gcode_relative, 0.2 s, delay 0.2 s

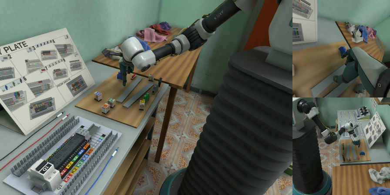R 264 -550 860, 0 0 -100, -42 -91 0, 47, tips 15 4 124, 15 89 125, 7 44 74, -10 40 66, -22 40 59. Base. Camera 707 122 1322, -55 -61 -57, -78 61 11

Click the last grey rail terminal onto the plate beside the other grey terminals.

G91 G1 X-1.6 Y-0.1 Z0.0 A0.0 B0.0 C0.0 S47.8
